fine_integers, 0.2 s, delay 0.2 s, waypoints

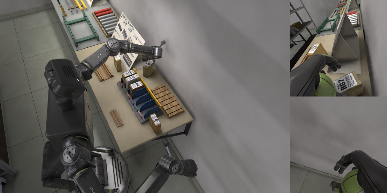R 521 -322 263, 2 1 -100, 100 1 2, 26, tips 15 26 125, 24 67 125, 6 67 125, -10 40 66, -22 39 59. L 536 555 163, 22 23 -95, 69 -72 -2, 66, tips 15 -7 124, 24 -87 125, 6 -87 125, -9 -40 66, -21 -39 60. Base. Camera 249 -611 1326, 13 58 -81, 98 -20 1
52086,-32180,26279,22009,22306,276,2585,1499,2616,12453,2405,6699,12537,643,6703,12491,-974,4018,6597,-2154,3914,5934,53627,55482,16293,-27613,-11102,-4359,6559,1506,-659,12448,2353,-8725,12532,607,-8710,12503,-949,-4041,6620,-2095,-3913,5981,0,0,0

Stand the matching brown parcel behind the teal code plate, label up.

52057,-32150,26304,22008,22307,273,2641,1504,2568,12443,2401,6778,12540,645,6697,12494,-977,4025,6558,-2090,3894,5846,53736,55563,15812,-27639,-11030,-4379,6622,1498,-650,12445,2349,-8719,12531,612,-8819,12498,-965,-4070,6588,-2155,-3913,5988,3,-4,0
